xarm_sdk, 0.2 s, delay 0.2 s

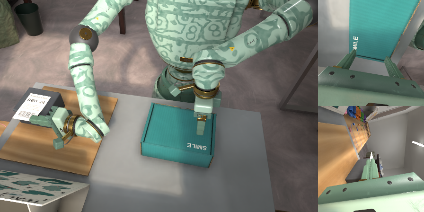R 594 -468 889, -7 -99 -10, 0 -10 99, 0. L 544 59 943, 2 9 -100, -100 6 -2, 83. Base. Camera 1025 -32 1557, -64 -6 -77, -14 99 4
right.set_servo_cartesian([593.7, -468.3, 889.5, 95.8, 0.4, -4.0])
right.set_gripper_position(0)
left.set_servo_cartesian([543.7, 58.9, 943.0, -179.0, 5.1, -93.3])
left.set_gripper_position(641)
base.move(0.0, 0.0, 0.0)

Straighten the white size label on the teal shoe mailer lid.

right.set_servo_cartesian([602.1, -467.8, 930.7, 95.8, 0.3, -3.5])
right.set_gripper_position(1)
left.set_servo_cartesian([544.1, 59.3, 942.4, -178.8, 5.4, -93.3])
base.move(0.1, 0.0, 0.0)
